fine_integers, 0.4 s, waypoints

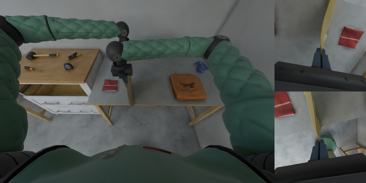R 545 75 1122, 8 -10 -99, -1 -99 10, 2. L 778 73 1123, 5 -10 -99, 1 99 -10, 2. Base. Head 0 53. Camera 141 2 1552, 60 0 -80, 0 -100 0
54488,7523,112235,30363,-62,1284,190,77827,7319,112254,110,30846,-1610,190,0,0,0,1,9191

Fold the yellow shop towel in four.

54444,11734,109953,29848,-9,1233,0,77764,11578,109909,90,30806,-2403,0,-4,0,0,-13,9187
